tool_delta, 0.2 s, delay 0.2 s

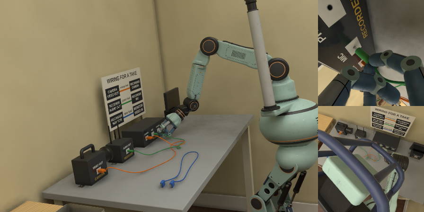R -65 540 1879, -81 54 -23, 47 35 -81, 14, tips 0 28 100, 8 1 140, -8 2 141. Base. Camera 587, -2 20 98, 99 12 0

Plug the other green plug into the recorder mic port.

R500484509500500500488t500501501i488498493m512496492 B500500500
